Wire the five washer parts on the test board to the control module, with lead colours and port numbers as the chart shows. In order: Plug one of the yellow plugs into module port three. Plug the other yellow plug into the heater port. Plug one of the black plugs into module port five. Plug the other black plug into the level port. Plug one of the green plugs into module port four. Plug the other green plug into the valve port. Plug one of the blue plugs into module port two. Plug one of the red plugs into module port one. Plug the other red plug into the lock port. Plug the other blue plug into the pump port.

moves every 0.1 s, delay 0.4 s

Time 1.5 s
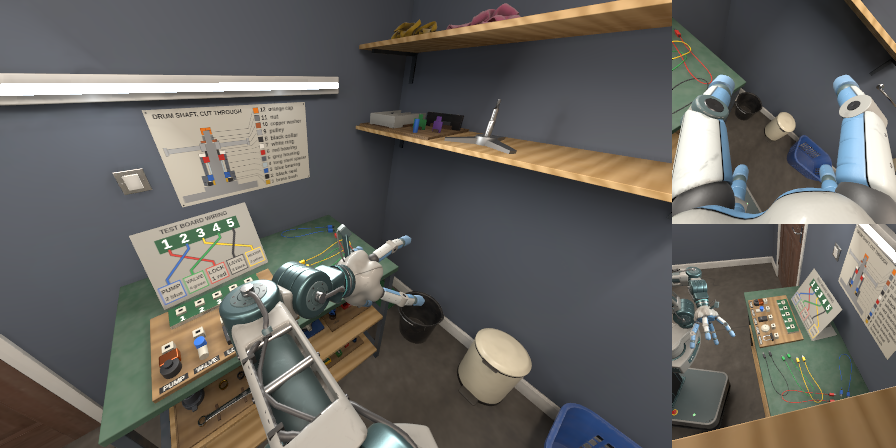C532 R529594346565547560563511423160t500407658i593500658m500593658r407500658e506557250 E485533

hold
R500500501
R500501503
R500502506499499500500
R500504510498498501500
R499506514498498501500
R499508518497498502500e500499514
R500509522496497502500e501500516
R502511525496496502500e501500517
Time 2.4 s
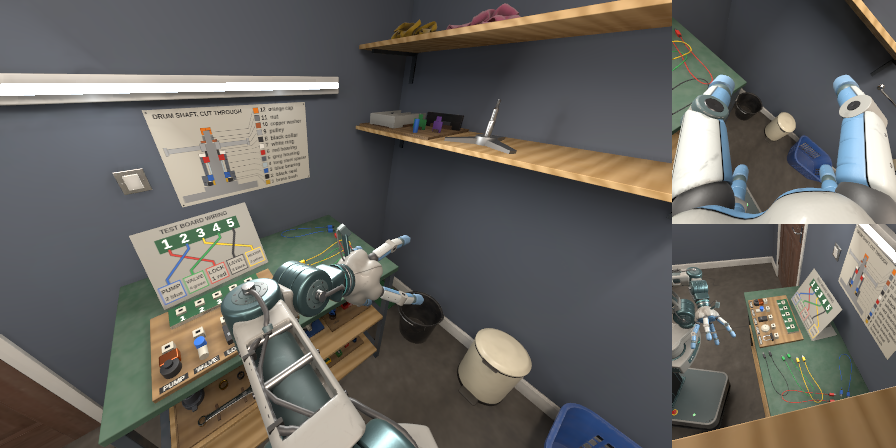C532 R529594348565548560563510423160t500407658i593500658m500593658r407500658e506557251 E485533

R502512527496496503500e501499519
R503514529495495503500e503499521
R506515531495495503500e505500522
R509516532495494504500e507500523
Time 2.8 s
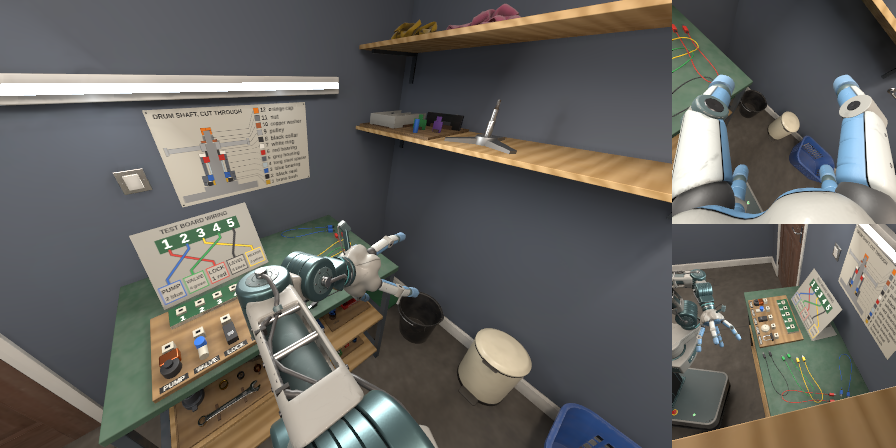C532 R528598355562552559566508425160t500407658i593500658m500593658r407500658e505556257 E485533

R511517532494494505500e509499523
R513518531494493505500e512499524
R515519530494493505500e516499524
R518519528494493506500e519499523
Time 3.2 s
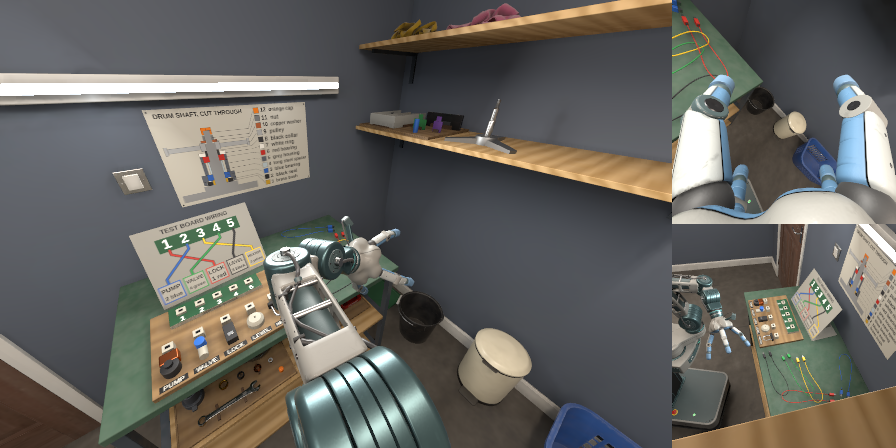C532 R530604368556558559570505428160t500407658i593500658m500593658r407500658e506556266 E485533

R521519525494492507500e521500521
R524519521494492507500e524500519
R525518517494492507500e526499517
R526517513494492508500e528499514
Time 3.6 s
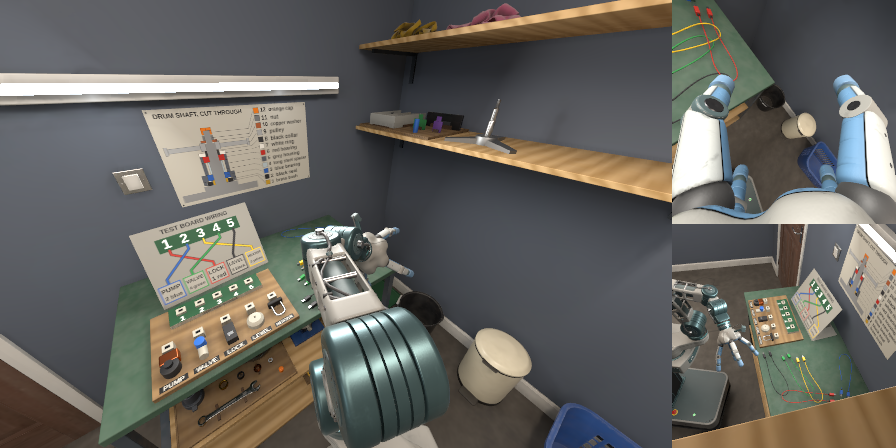C532 R536613383545569557576504435160t500407658i593500658m500593658r407500658e513555280 E485533

R527515508495493508500e530499511
R527513504497493508500e531499507
R527510501498493509500e531500503
R526507498499494510500e530500499
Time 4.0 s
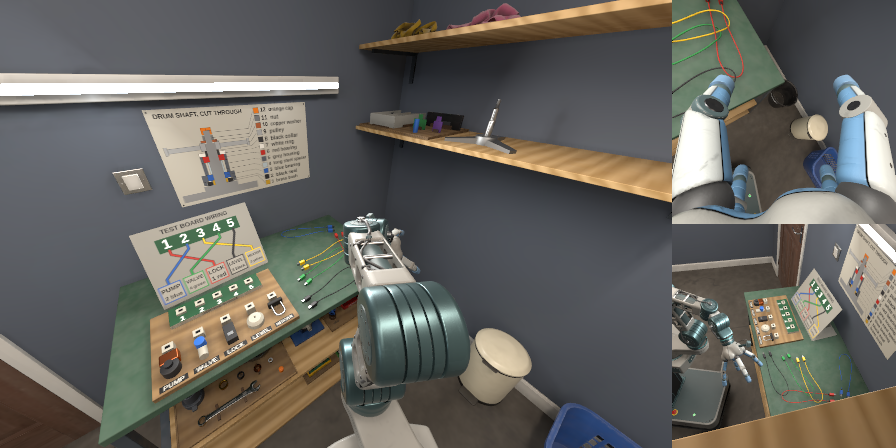C532 R544621391534577555582505442160t500407658i593500658m500593658r407500658e520554287 E485533

R525503495501495510500e529500495
R524500493502496509500e527500492
R522497491503497509500e525500490
R519496489503497509500e523500488
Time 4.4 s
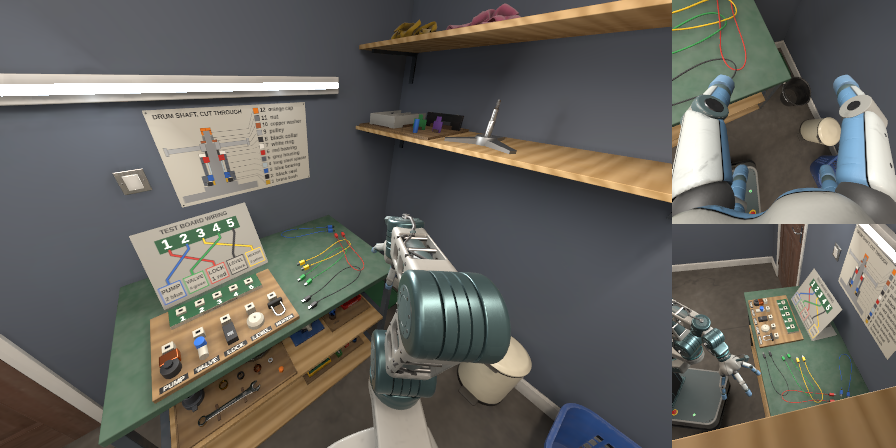C532 R555627393519583552586511450160t500407658i593500658m500593658r407500658e533554290 E485533

R517495486503497508500e520499487
R515494485503497508500e518499487
R513494485503497507500e516500487
R511494485503498506500e513500487
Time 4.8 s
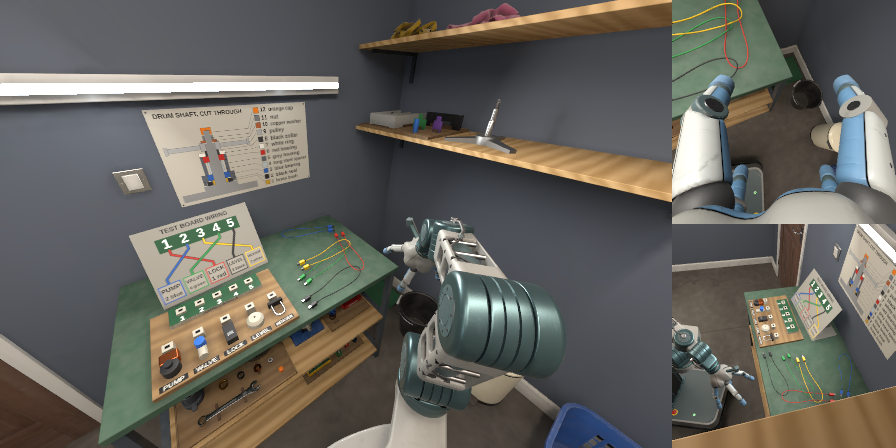C532 R565627391505583555586524456160t500407658i593500658m500593658r407500658e544554287 E485533

R509494485503498506500e511500488
R507494486502498505500e509499490
R505495488502498504500e508500491
R503496491502499503500e506500493
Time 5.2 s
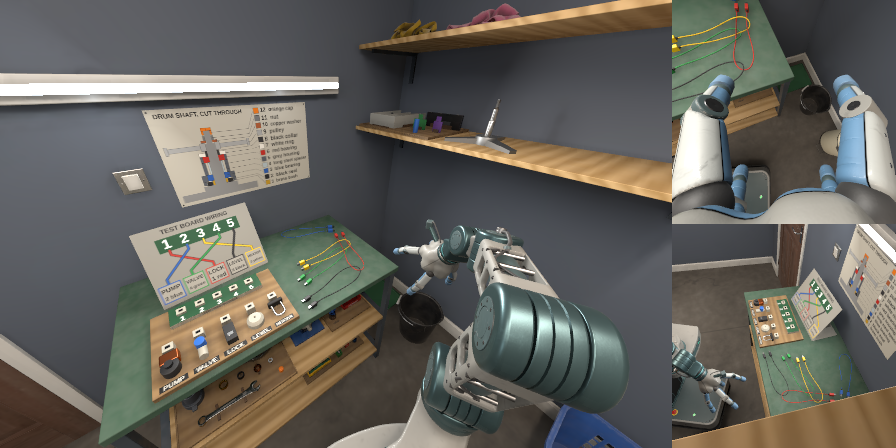C532 R571624384494581559585535461160t500407658i593500658m500593658r407500658e552554282 E485533

R503497492501499503500e505500495
R502498495e504499497
R501499497
hold
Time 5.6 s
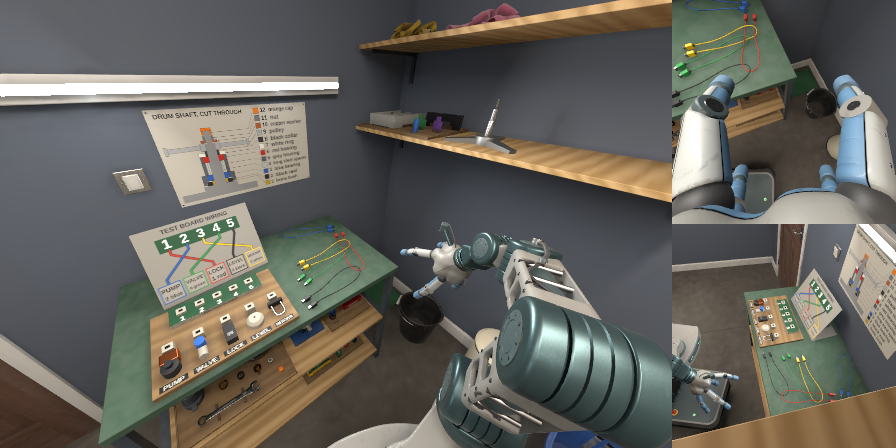C532 R574622379486578561583543464160t500407658i593500658m500593658r407500658e555554276 E485533

hold
hold
B501500498
B503500489
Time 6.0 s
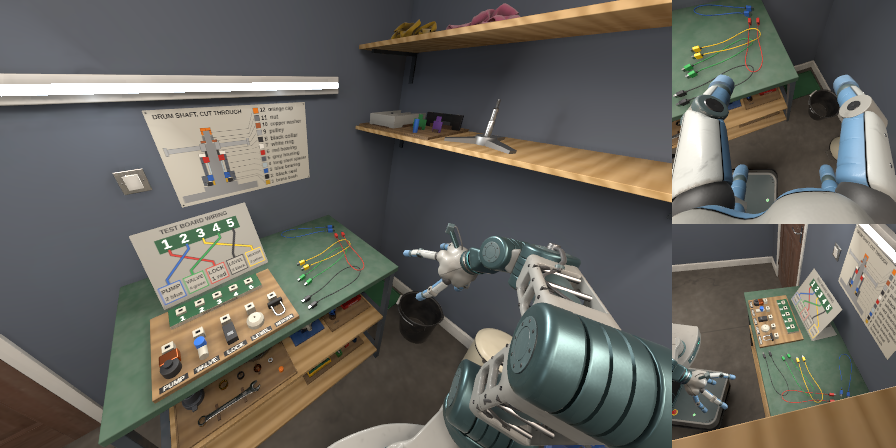C532 R575621376484577562582545466160t500407658i593500658m500593658r407500658e557554275 E485533

B507500474
R501500500 B511500458
B515499445
R501500500 B517499436
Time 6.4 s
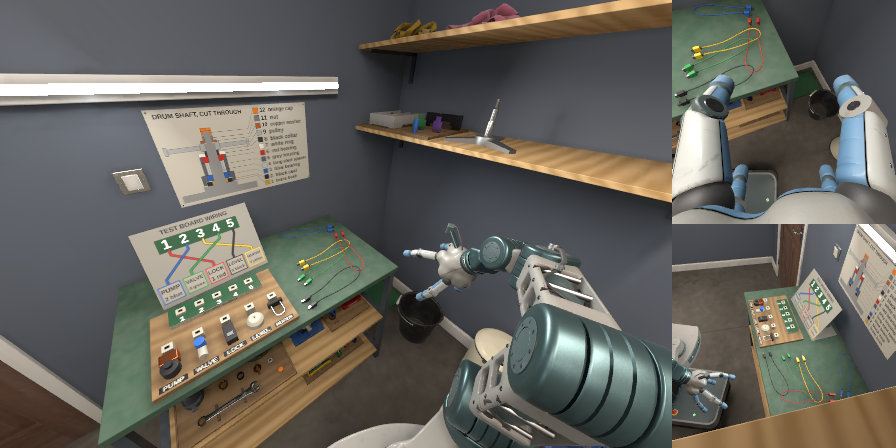C532 R575621376484577562582545466160t500407658i593500658m500593658r407500658e557554275 E485533

B519499433
R501500500 B519499433
B518499435
B516499441
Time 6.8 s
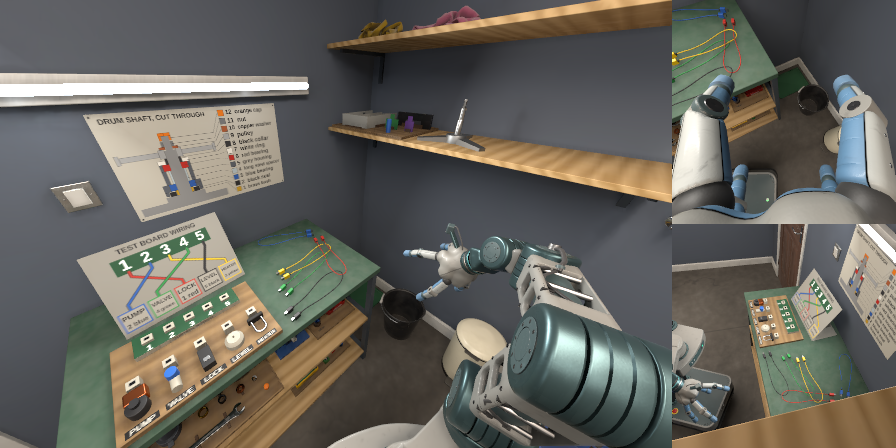C532 R575621376484577562582545466160t500407658i593500658m500593658r407500658e557554275 E485533

B513499453
R499500500 B510500467
B505500483
R498500500 B503500498
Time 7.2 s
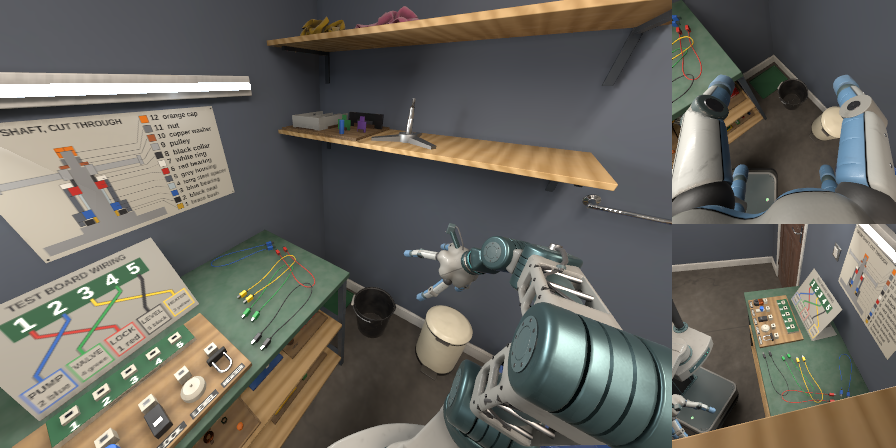C532 R575621376484577562582545466160t500407658i593500658m500593658r407500658e557554274 E485533

B505500511
R499500501 B510500523
B516500534
R499500501 B521501544
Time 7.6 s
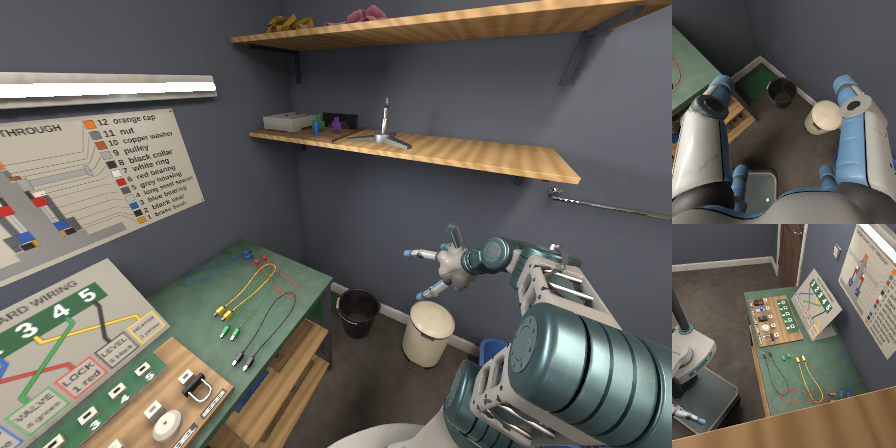C532 R575621376484577562582545466160t500407658i593500658m500593658r407500658e557554274 E485533

B525501553
R498500501 B529501560
B532502566
B535502572
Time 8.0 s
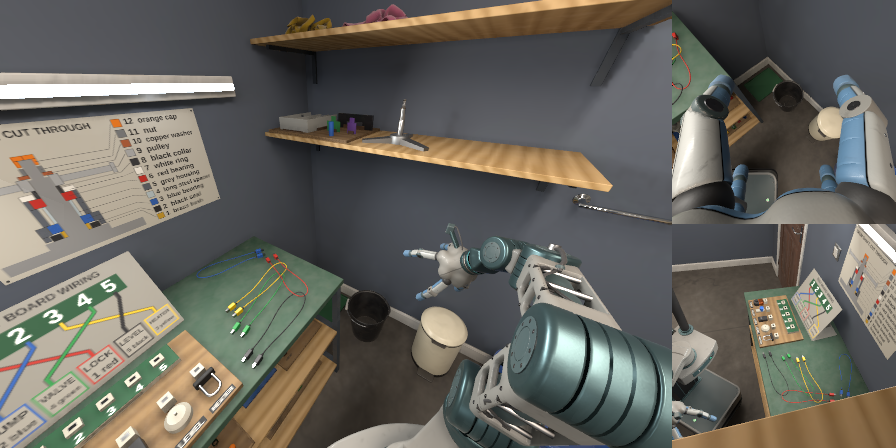C532 R575621376484577562582545466160t500407658i593500658m500593658r407500658e557554275 E485533

B537503575
B538503577
B537503576
B536503573
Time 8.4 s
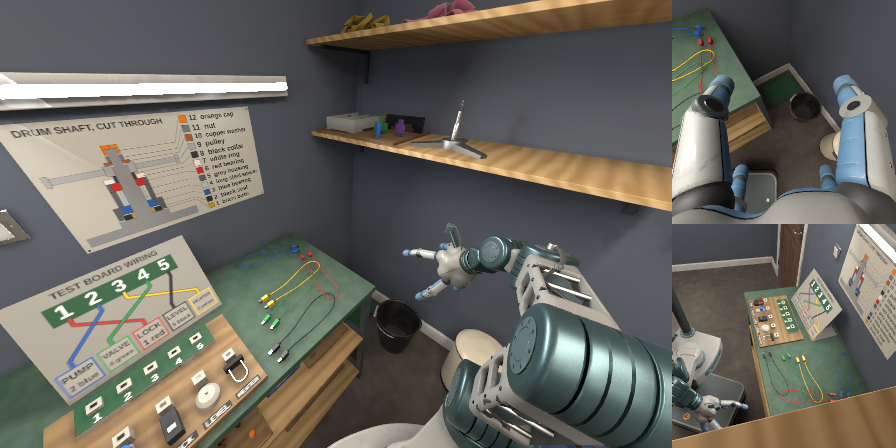C532 R574621376484577562582545466160t500407658i593500658m500593658r407500658e558554272 E485533

B535502570
B533502565
B530502559
B526502552
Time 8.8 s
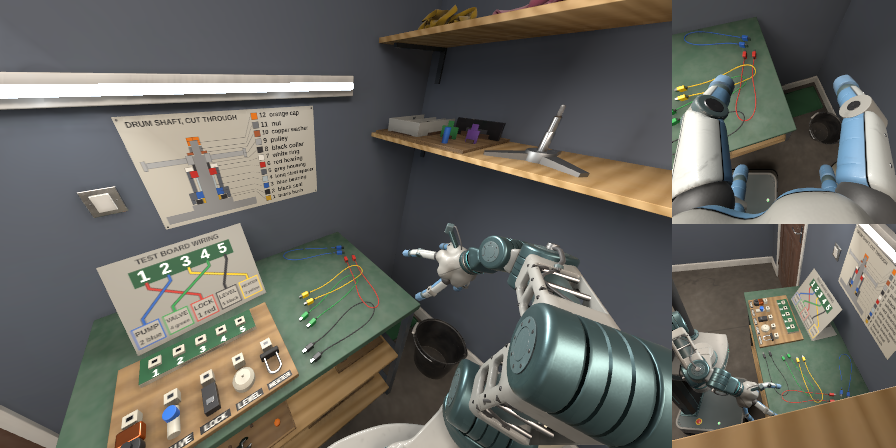C532 R574621376484577562582545466160t500407658i593500658m500593658r407500658e558554272 E485533

B521501542
R501500499 B516501531
B511501521
B505500511
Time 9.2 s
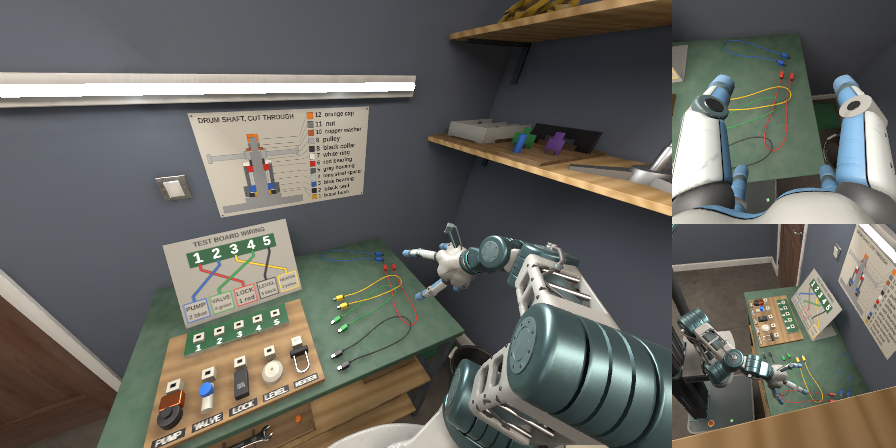C532 R574621376484577562582545465160t500407658i593500658m500593658r407500658e558554273 E485533

R501500499
hold
hold
hold
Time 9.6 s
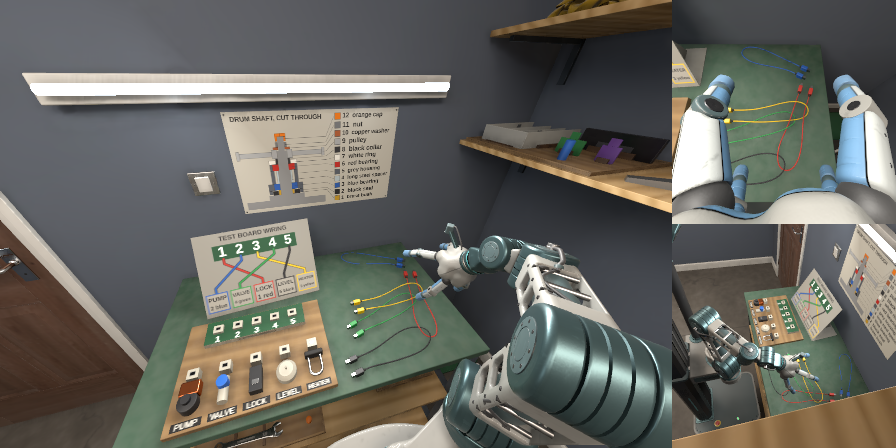C532 R575621376484577562582545465160t500407658i593500658m500593658r407500658e557554274 E485533

hold
hold
E510506
E535520
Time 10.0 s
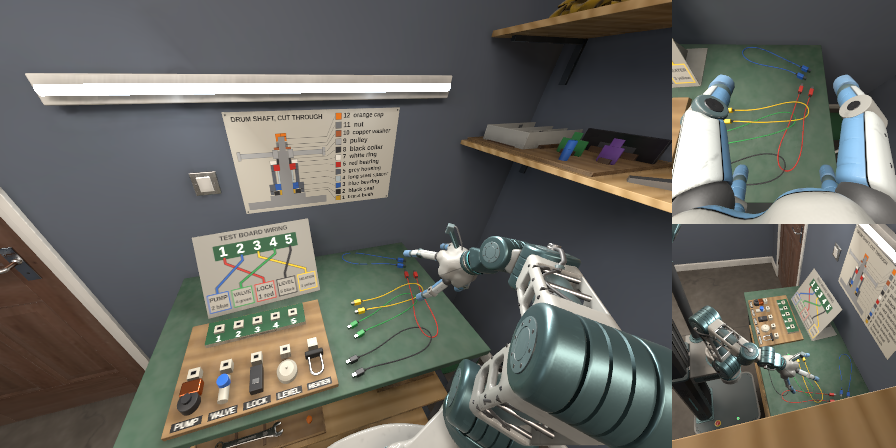C532 R575621376484577562582545466160t500407658i593500658m500593658r407500658e557554275 E485533

E568538
E595553
E605560
E596555
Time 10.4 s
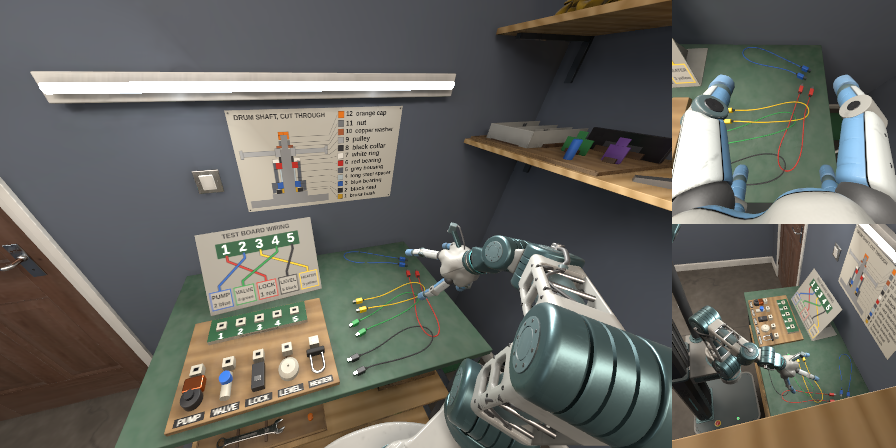C533 R578621375485577562582545464160t500407658i593500658m500593658r407500658e558553273 E487533

E568539
hold
hold
hold
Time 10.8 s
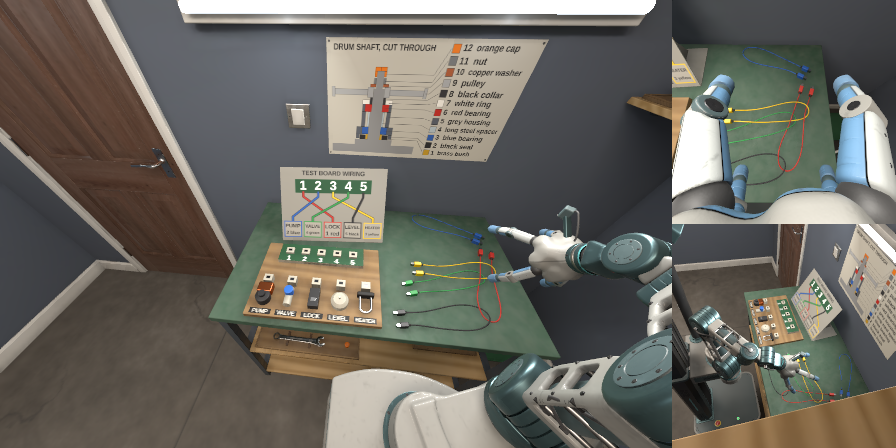C546 R629616336510577563561545435160t500407658i593500658m500593658r407500658e571549250 E509546

hold
hold
hold
R499499501t500501500i499500500m500499500r501500500
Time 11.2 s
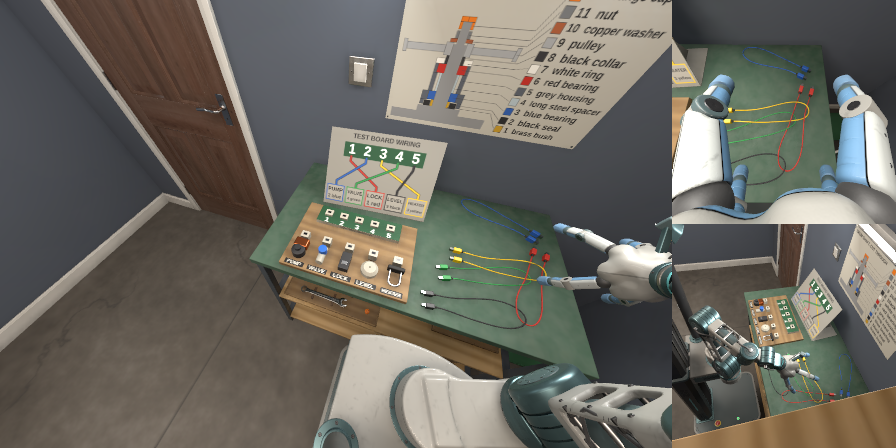C552 R645614313521577560549545425160t500407658i593500658m500593658r407500658e574547239 E519552

R494493507498496500500t500512500i488500500m500488500r512500500
R488487516496491500500
R483486524495486501500t500511500i489500500m500489500r511500500
R479489529494482502500t500510499i490500499m500490499r510500499
R477493532493479502500t500511500i489500500m500489500r511500500
R475496534494477502500t500511500i489500500m500489500r511500500
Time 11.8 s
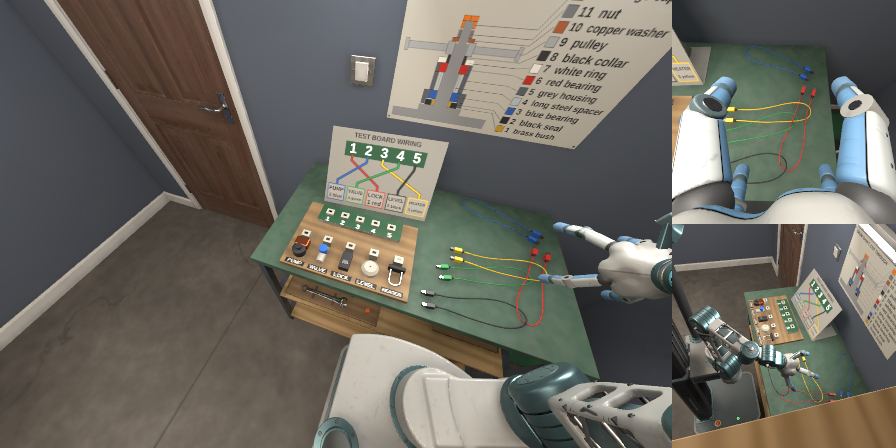C552 R644612315519578560552544426155t500413658i588500658m500588658r412500658e574547239 E520552

R474498534496477503500t500512500i489500500m500489500r511500500
R474500534498477503500t500511500i489500500m500489500r511500500
R475504534499476504500t500511500i489500500m500489500r511500500
R475508533500476504500t500512500i489500500m500489500r511500500
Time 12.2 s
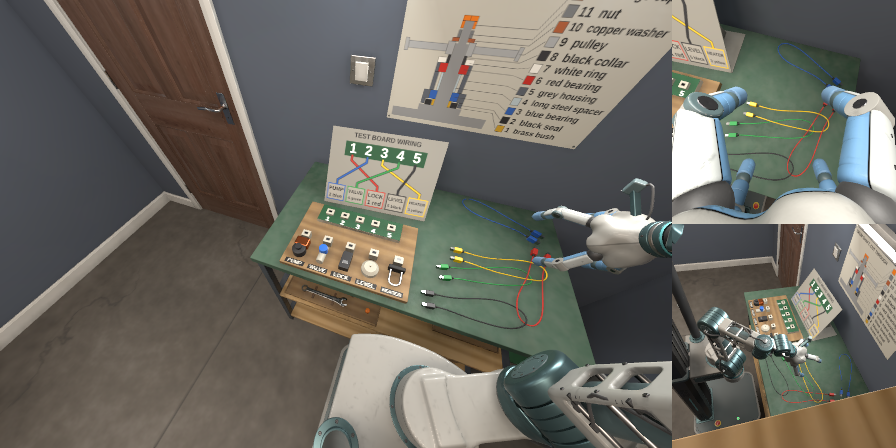C552 R634608327501584555570539440128t500427658i574500658m500574658r426500658e581545245 E520552

R478516530501477505500t500512500i489500500m500489500r511500500
R480525526503477505500t500512500i488500500m500488500r512500500
R486533519504478506500t500512500i488500500m500488500r512500500
R492539513505478506500t500512500i488500500m500488500r512500500
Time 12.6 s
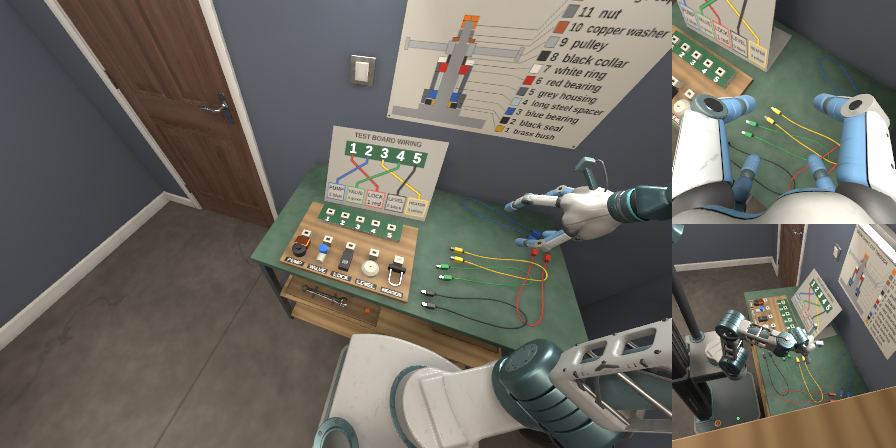C552 R622609342479585548585540466103t500441658i562500658m500562658r438500658e594545257 E520552

R496542508507479506500t500512500i487500500m500487500r513500500
R498543505508479507500t500506500i488500500m500488500r512500500
R499543503509480507500t500504500i494500500m500494500r506500500
R499543504509480507500i498500499m500498499r502500499
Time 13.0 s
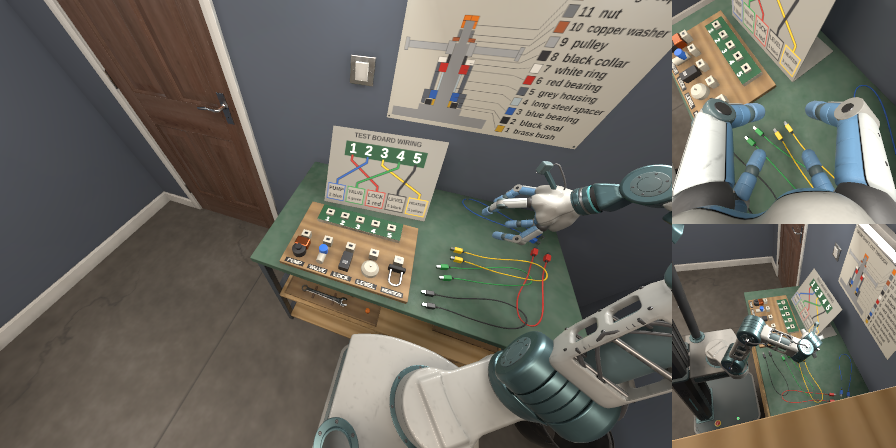C552 R614620351457581540588547497074t500455658i549500658m500549658r451500658e606549272 E520552

R499540503509482507500t500505499i494500498m500494498r506500498
R499537503509485507500t500501500i497500500m500497500r503500500
R499532502507490505500i498500500r502500500
R499526502504495503500
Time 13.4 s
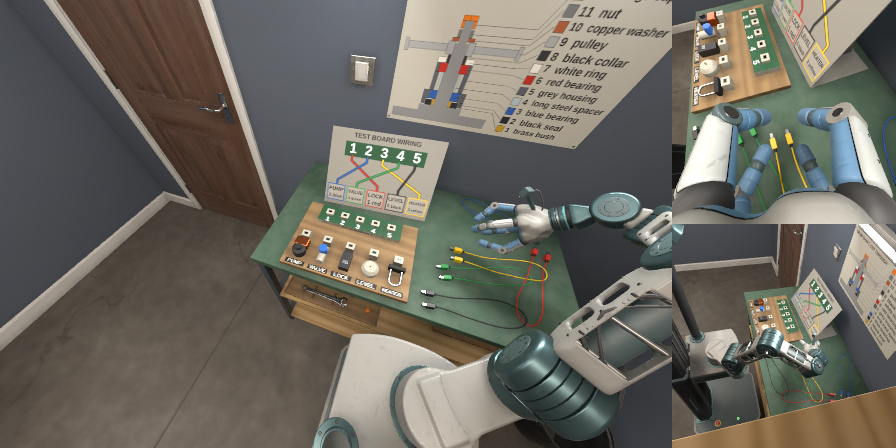C552 R612639353438571533578554530054t500464658i537500658m500537658r463500658e622560284 E520552

R499515501
hold
hold
hold
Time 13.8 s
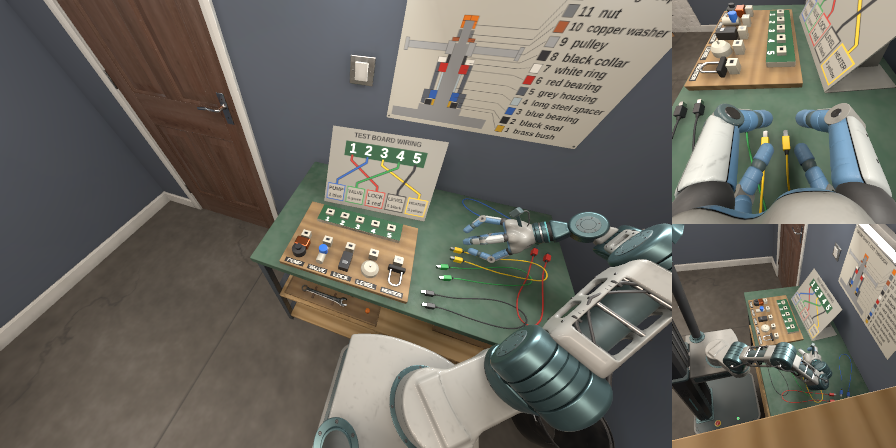C552 R612655354426562526565556552049t500466658i534500657m500534658r466500657e634580295 E520552

hold
hold
R496508504498498494500t500505500i495500500m500494500r505500500e493497502
R492516506496496490500
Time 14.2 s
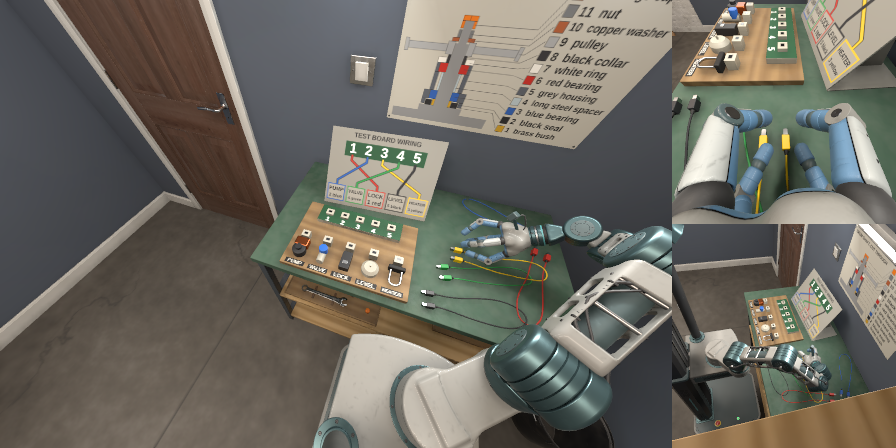C552 R612656355426562527565556552050t500466658i535500657m500534658r466500657e635581295 E520552

R493512504497497492500t500506500m500494500
Rt500504500i495500500m500496500r505500500
Rt500502499i497500499m500496499r503500499
R500501500t500505498i493500498m500492497r507500498
R499510500t500502499i498500499m500497499r502500499
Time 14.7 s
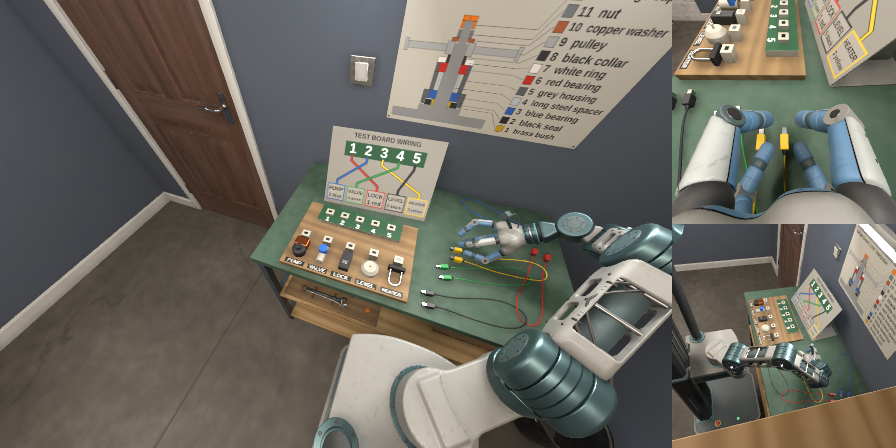C552 R610659356430567523567552552043t500469658i532500657m500531658r468500657e632579296 E520552

R499517500t500504499i496500499m500495498r504500499
R500513500t500502501i498500501m500498501r502500501
R501506500t500502501
Rt500502501i498500501r502500501
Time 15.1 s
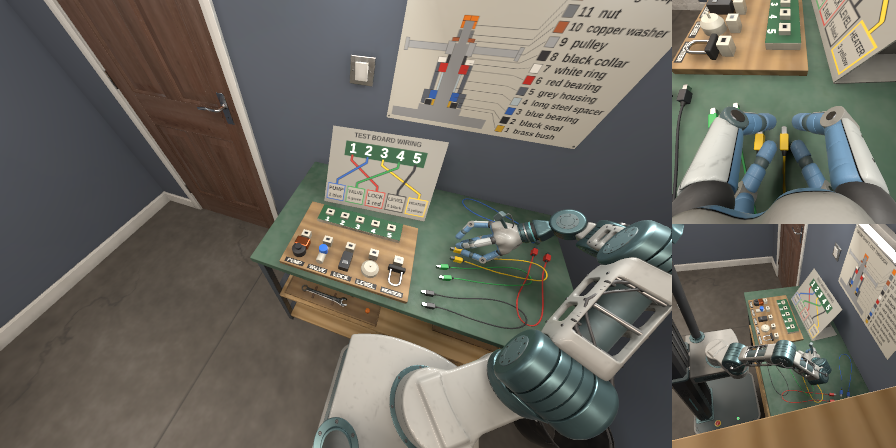C552 R610661356432570522568551552033t500473657i527500657m500526657r473500657e631578297 E520552

Rt500504501i497500501m500497501r503500501
Rt500504500i496500500r499500500
Rt500501500i500500501m500499500r501500500
Rt500502498i496500498m500496498r505500498
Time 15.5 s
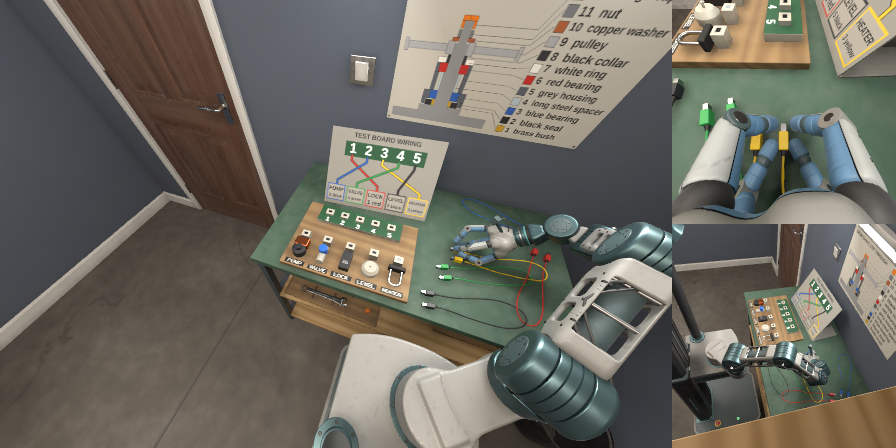C552 R610666356432570522568551552026t500477657i524500657m500522657r476500657e632581298 E520552

R500499500t500502498i496500497m500495497r507500497
R500490500t500504498i494500497m500493497r508500497
R500480500
R500474500
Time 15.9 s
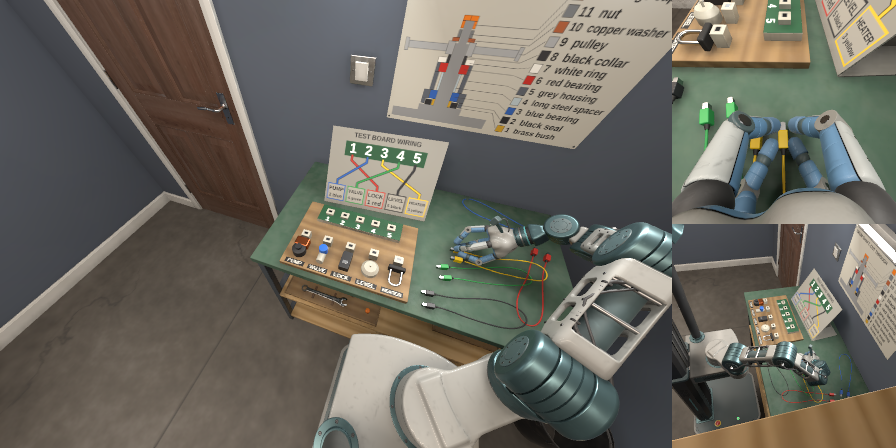C552 R610666356432570522568551552021t500481657i521500657m500520658r477500657e632581298 E520552

R500475500i499500500
R500484500
hold
hold
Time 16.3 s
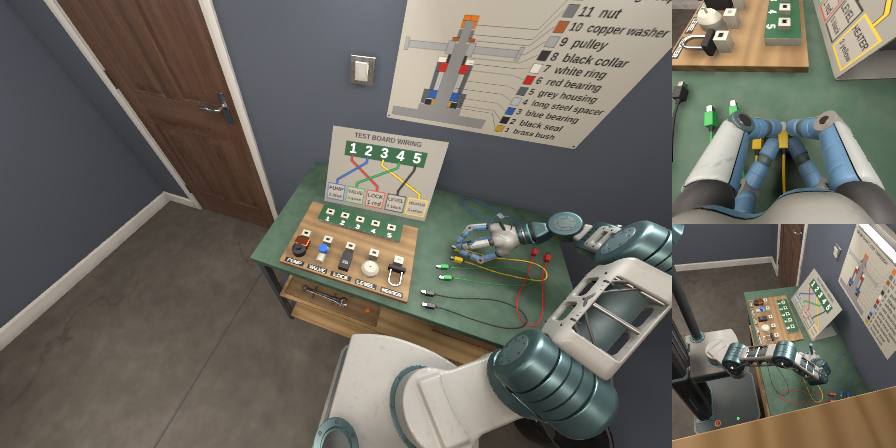C552 R610662356432570522569551552017t500484655i516500655m500519657r479500657e631579297 E520552

hold
hold
R496491501504497499500
R492482502507493498500
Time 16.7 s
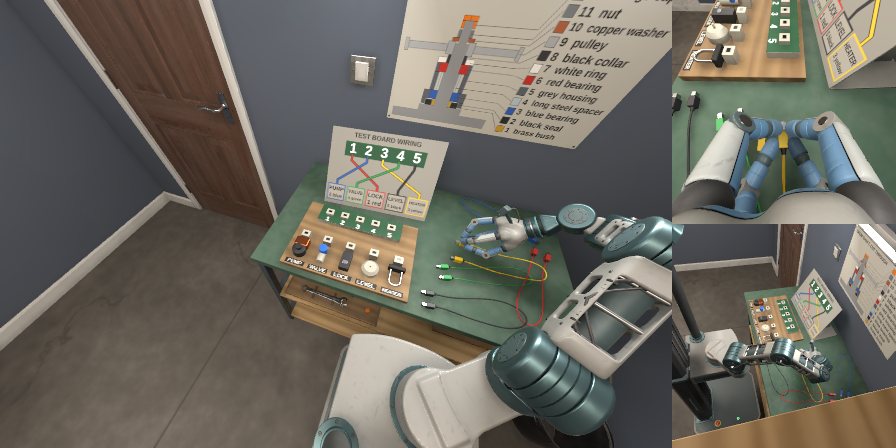C552 R610655356432570522569551552016t500484655i515500655m500519657r479500657e630575296 E520552

R490477503511488496500
R490476504514485494500
R488475504516483494500
R486475504517482494500
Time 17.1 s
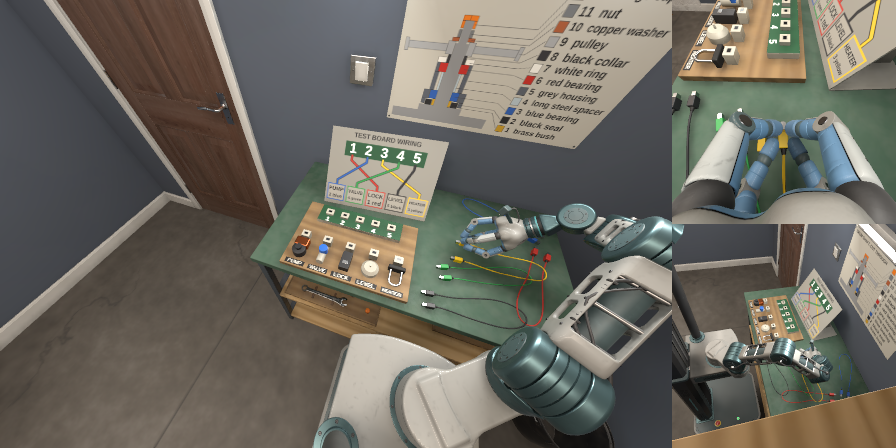C552 R609653356432570522568549554016t500484655i515500655m500519657r479500657e629575296 E520552

R484477505517482494500
R482478506517482494500e490494498
R479481506516482494500
R477485507516482494500
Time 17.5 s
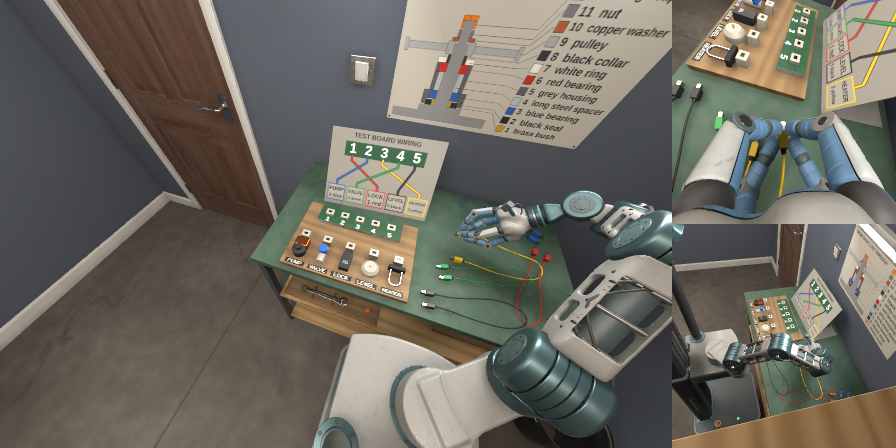C552 R605643358433571522557532575016t500484655i515500655m500519657r479500657e625569295 E520552

R474490508516482495500
R473493509516482495500
R473496509517482494500
R472498509517482494500
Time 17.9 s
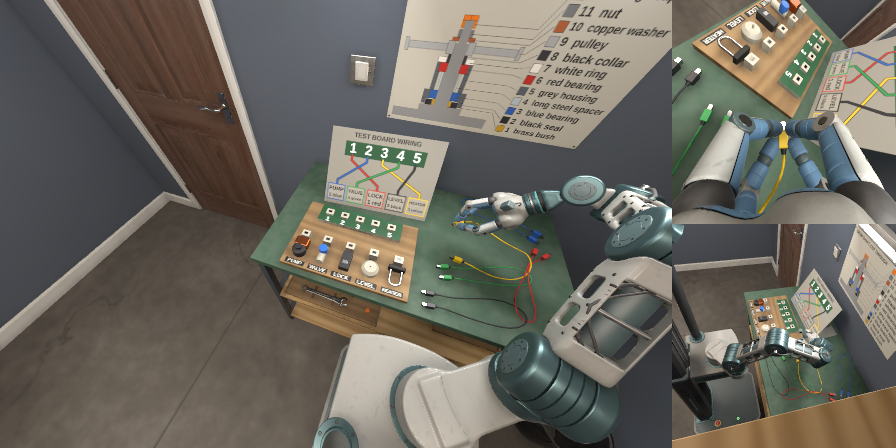C552 R597634360434572521536506593016t500484655i515500655m500519657r479500657e620566294 E520552

R472499508516482494500
R473500509516482494500
R473500509516482494500
R473500508516482494500
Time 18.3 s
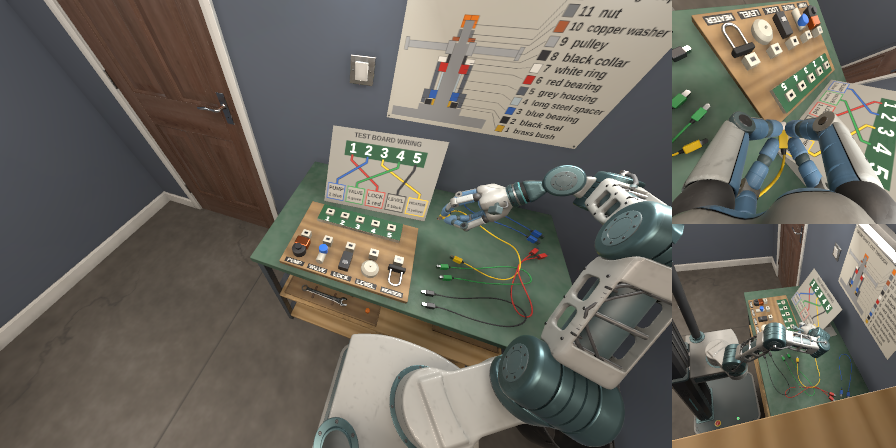C552 R586630364434572521509480598016t500484655i515500655m500519657r479500657e614564294 E520552

R472499508516482494500e488503501
R472499509516482494500
R472500509516482494500
R472500509516482494500
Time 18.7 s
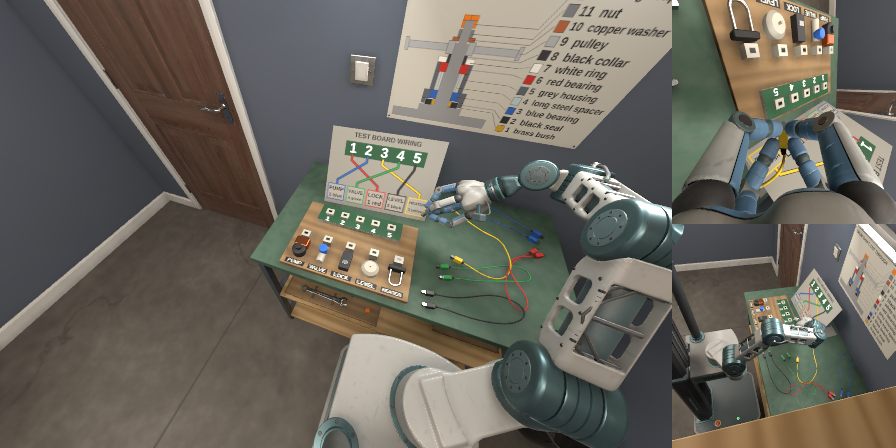C552 R574630368435573520480458588016t500484655i515500655m500519657r479500657e608563295 E520552

R472500509516482494500
R473499508516482494500
R473500508516481495500
R472501509516481495500
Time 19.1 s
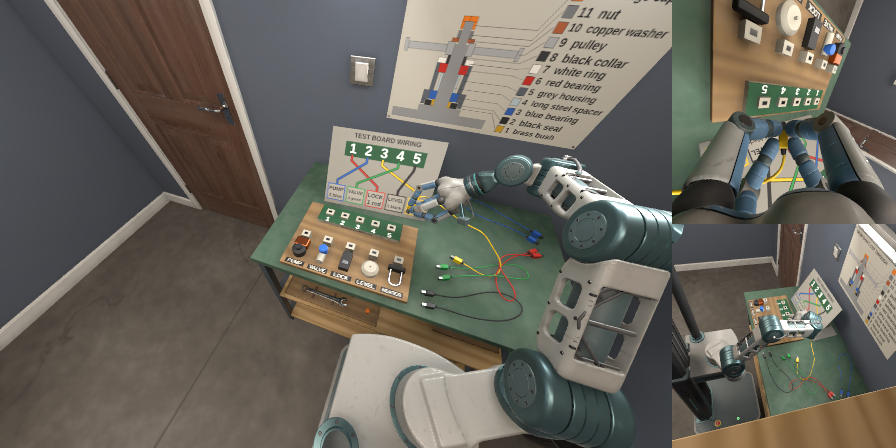C552 R562631371436574520454442567016t500484655i515500655m500519657r479500657e603564297 E520552

R472502509516482494500
R473504509516482494500
R474507508516482494500
R475511508515481494500
